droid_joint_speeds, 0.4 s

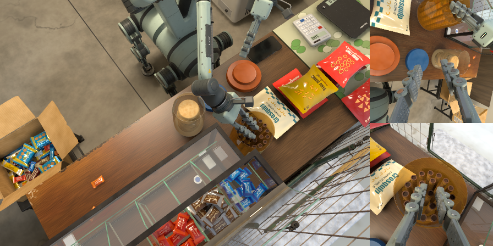R joints 140 -21 145 89 89 58 -88, 725 -184 166, 60 36 -71, 50 -86 -1, 20. L joints 131 35 -101 108 118 -54 101, 512 -49 244, 32 -57 -76, 37 -67 65, 40. Torso joints 227. Camera 832 -517 1050, -27 18 -94, 59 81 -1

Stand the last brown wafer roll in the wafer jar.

[0.04, -0.01, -0.02, -0.02, -0.04, 0.04, 0.05, 0.83, 0.00, 0.00, 0.00, 0.00, 0.00, 0.00, 0.00, 0.66, 0.000]
